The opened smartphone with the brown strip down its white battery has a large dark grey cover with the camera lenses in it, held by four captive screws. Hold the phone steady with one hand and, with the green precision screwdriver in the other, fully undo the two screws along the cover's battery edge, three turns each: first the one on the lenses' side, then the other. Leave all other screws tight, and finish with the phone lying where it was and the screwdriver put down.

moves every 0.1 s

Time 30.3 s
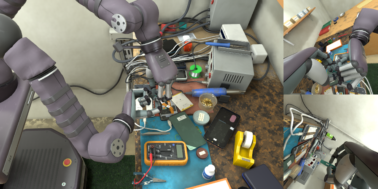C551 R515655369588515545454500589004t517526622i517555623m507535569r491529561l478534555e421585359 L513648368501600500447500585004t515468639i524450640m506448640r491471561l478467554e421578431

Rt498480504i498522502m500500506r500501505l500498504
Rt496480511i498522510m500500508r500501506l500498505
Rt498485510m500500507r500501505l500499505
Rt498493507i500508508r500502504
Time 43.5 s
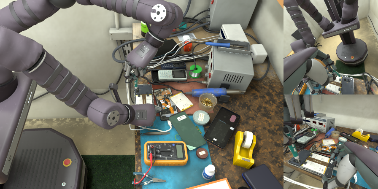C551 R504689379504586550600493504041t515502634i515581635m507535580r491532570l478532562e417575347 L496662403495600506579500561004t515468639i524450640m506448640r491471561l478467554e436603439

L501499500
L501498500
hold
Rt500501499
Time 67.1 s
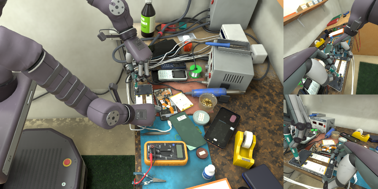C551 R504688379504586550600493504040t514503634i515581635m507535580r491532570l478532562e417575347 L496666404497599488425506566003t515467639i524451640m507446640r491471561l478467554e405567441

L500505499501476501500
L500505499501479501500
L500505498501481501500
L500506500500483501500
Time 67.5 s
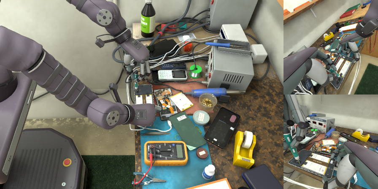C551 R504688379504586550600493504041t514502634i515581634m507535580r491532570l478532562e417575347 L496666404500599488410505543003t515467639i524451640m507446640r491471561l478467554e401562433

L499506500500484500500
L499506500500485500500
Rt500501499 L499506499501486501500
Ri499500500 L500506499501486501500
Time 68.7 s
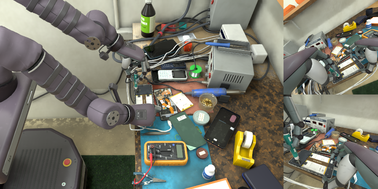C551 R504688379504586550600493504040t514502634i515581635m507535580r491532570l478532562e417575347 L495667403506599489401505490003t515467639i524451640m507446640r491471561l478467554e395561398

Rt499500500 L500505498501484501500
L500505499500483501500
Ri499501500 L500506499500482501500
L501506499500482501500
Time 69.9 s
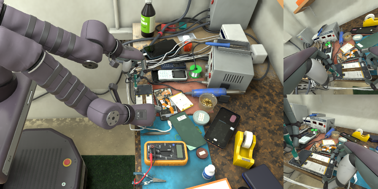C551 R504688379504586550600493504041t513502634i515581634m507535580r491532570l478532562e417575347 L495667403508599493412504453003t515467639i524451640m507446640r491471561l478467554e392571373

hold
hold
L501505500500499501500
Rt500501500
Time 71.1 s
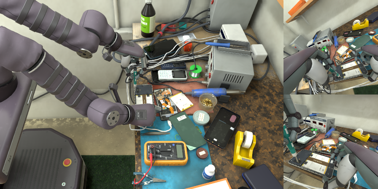C551 R504689379504586550600493504040t514503633i514582635m507535580r491532570l478532562e418575347 L495662402506600492403504478003t515467639i524451640m507446641r491471561l478467554e390561390

Rt500500501i500500499 L502498502499532500500
L503499501499530500500
L502499501499528499500
Ri500499500 L502499501499527499500e507505563
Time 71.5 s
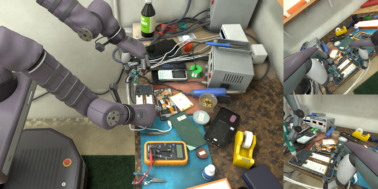C551 R504689379504587550600493504041t514503634i515582634m507535580r491532570l478532562e418575347 L495661403503600491401504517003t515467639i524451640m507446641r491471561l478467554e394557420

Rt499500500 L502500501499528500500
L502500500499531500500e513513545
L503500501499535500500
L503500499498541500500
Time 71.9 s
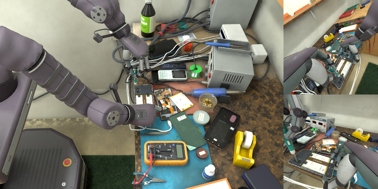C551 R504689379504587550600493504041t514502634i515582634m507535580r491532570l478532562e417575347 L495661404500600491415505552003t515467639i524451640m507446641r491471561l478467554e398562436

Ri500498500 L503502499498547501500
L503502499498555501500
L503502497499560501500
L503502497499563501500
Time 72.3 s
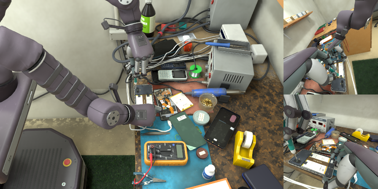C551 R504689379504587550600493504041t514502634i515582634m507535580r491532570l478532562e417575347 L496660403494600493463505593003t515467639i524451640m507446641r491471561l478467554e411573446

L504504497499564502500
L503506498499564502500
L502509498499563502500
Rt500501499i500498500 L501510497500562502500
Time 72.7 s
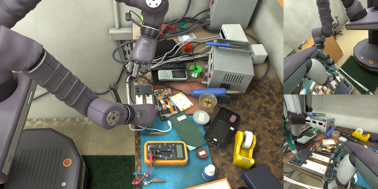C551 R504689379504587550600493504041t514502634i515582634m507535580r491532570l478532562e417575347 L496661403491600499541505591003t515467639i524451640m507446641r491471561l478467554e429591441

L501510497500553502500
L501507496501533502500
hold
hold
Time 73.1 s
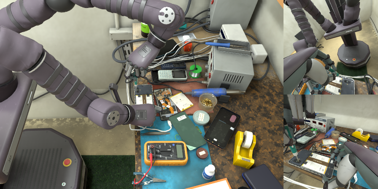C551 R504689379504587550600493504041t514502633i515582635m507535580r491532570l478532562e417575347 L496663403490599503578506562003t515467639i524451640m507446641r491471561l478467554e437601430

L501503499
hold
L501502500
Rt499501501
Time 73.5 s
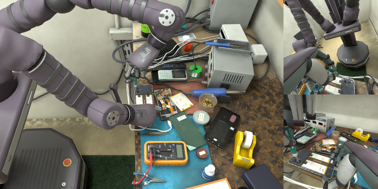C551 R504689379504586550600493504041t514502633i515582635m507535580r491532570l478532562e417575347 L496663403490599504578506562003t515467639i524451640m507446641r491471561l478467554e438601430

L501502498502500500500
L501503495504500499500
L500503493505500498500
Ri500497500 L500503493505500498500
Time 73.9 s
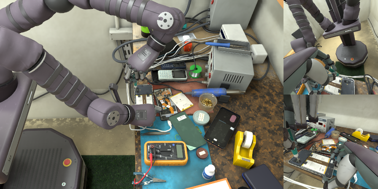C551 R504689379504587550600493504041t514502634i515582635m507535580r491532570l478532562e417575347 L496664401491599508578502562003t515467639i524451640m507446641r491471561l478467554e437600429

L500502494504500499500
hold
hold
Rt500501499
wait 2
L502502500
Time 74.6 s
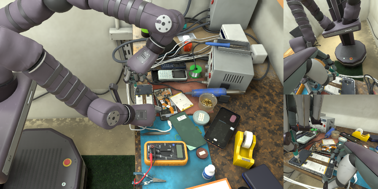C551 R504689379504586550600493504041t514503633i515581635m507535580r491532570l478532562e417575347 L496664400492599511578500562003t515467639i524451640m507446641r491471561l478467554e437599428

L503504501
L503505501
L502505501
L502504500
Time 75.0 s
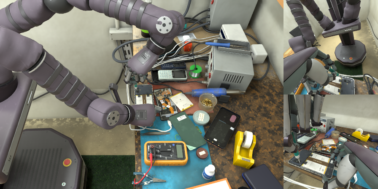C551 R504689379504587550600493504041t514503633i515581635m507535580r491532570l478532562e417575347 L496665401492599511578500562003t515467639i524451640m507446641r491471561l478467554e437600428

hold
hold
hold
L501499500
Rt499500500 L501498500
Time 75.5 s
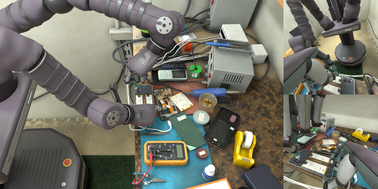C551 R504689379504586550600493504041t514503633i515581635m507535580r491532570l478532562e417575347 L496665401492599511578500562003t515467639i524451640m507446641r491471561l478467554e437600428

hold
Rt499501501 L502500500
L502505501
L502508501
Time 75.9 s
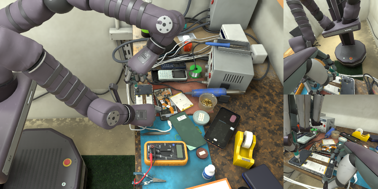C551 R504689379504587550600493504041t514502634i515581635m507535580r491532570l478532562e417575347 L496665401492599511578500562003t515467639i524451640m507446641r491471561l478467554e437600428

Rt500501500 L501509500
L501507500
Rt499501499
Ri500498499
Rt499501499
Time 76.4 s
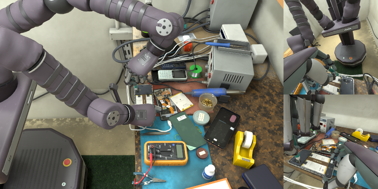C551 R504689379504587550600493504041t514502634i515581634m507535580r491532570l478532562e417575347 L496667401492599511578500562003t515467639i524451640m507446641r491471561l478467554e438601428

hold
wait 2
L502503499
Rt500502500 L502503500500496500500
L502503500500489500500
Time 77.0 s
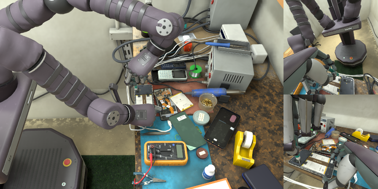C551 R504689379504586550600493504041t514503634i515581634m507535580r491532570l478532562e417575347 L496667401492599511577500564003t515467639i524451640m507446641r491471561l478467554e438601428

Ri500498500 L502502502500480500500
L502502502500473500500
L502503501501467499500
Ri500497501 L502503501501462499500
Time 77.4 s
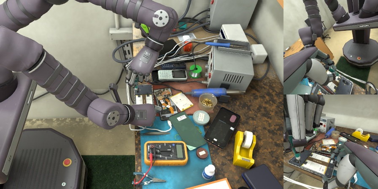C551 R504689379504586550600493504040t514503634i515581634m507535580r491532570l478532562e417575347 L497667401489599508551498586003t515467639i524451640m507447641r491471561l478467554e434596434

Rt499501500 L501502502500457499500
L501502503500454499500
L500502502500451498500
Ri500498500 L499503502500451498500
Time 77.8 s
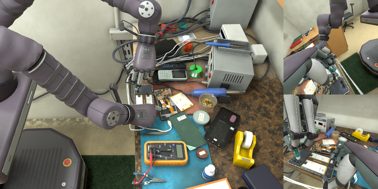C551 R504689379504586550600493504040t514503634i515581635m507535580r491532570l478532562e417575347 L497667401488599502495497600003t515467639i524451640m507447641r491471561l478467554e425585442

L499503502500451498500
L500502502500453499500
L500502502500456499500
L500503502500461499500
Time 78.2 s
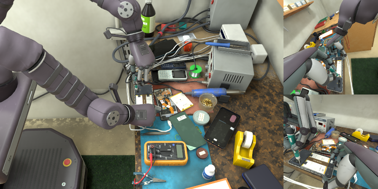C551 R504689379504586550600493504040t514503634i515581635m507535580r491532570l478532562e417575347 L496667402490599495441498581003t515467639i524451640m507446640r491471561l478467554e412573442

Ri499498499 L500503500501466499500
L500503500501471499500
Rt499500500 L499503499501475499500
L499503500501477499500
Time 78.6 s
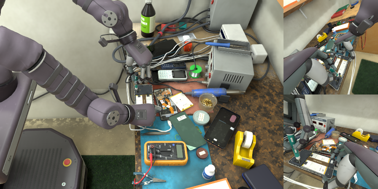C551 R504689379504586550600493504041t514502634i515581634m507535580r491532570l478532562e417575347 L496667402493600493416498555003t515467639i524451640m507446640r491471561l478467554e405566436

L500503499501479500500
Rt500501500 L500503500500481500500
L500503500500483500500
L500503500501484500500
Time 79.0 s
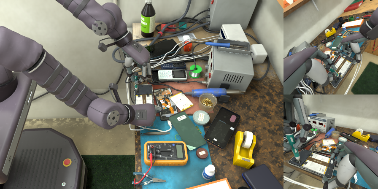C551 R504689379504586550600493504041t514502634i515581634m507535580r491532570l478532562e418575347 L496667402496599491406499533003t515467639i524451640m507446640r491471561l478467554e401562428

L500504499501485500500
L500504499501485500500
L500504499501485500500
L499504499501485500500
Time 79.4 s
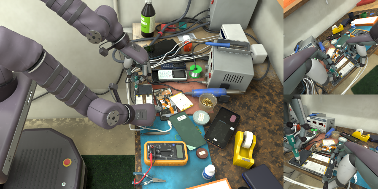C551 R504688379504586550600493504041t514502634i515581634m507535580r491532570l478532562e417575347 L496667402498600490401500514003t515467639i524451640m507446640r491471561l478467554e399560417

Ri500499500 L499504499501485500500
L499503499501485500500
L501504499501485501500
Ri500499501 L501504499501485501500
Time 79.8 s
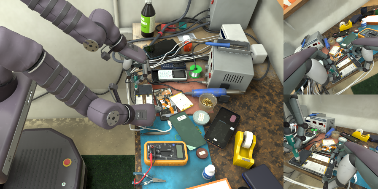C551 R504689379504586550600493504041t514502634i515581634m507535580r491532570l478532562e418575347 L496667402500600490400500495003t515467639i524451640m507446640r491471561l478467554e397560404

L501504499501484501500
L499504499501484500500
L499503499501486500500
Ri499499500
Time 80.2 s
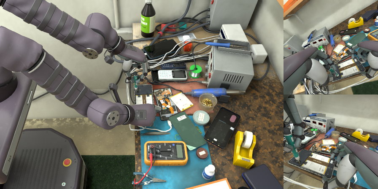C551 R504689379504586550600493504041t514502634i515581635m507535580r491532570l478532562e417575347 L496667402503600491403501477003t515467639i524451640m507446640r491471561l478467554e395563390

hold
L501504499
Rt500502500
hold
L501500500500500500500
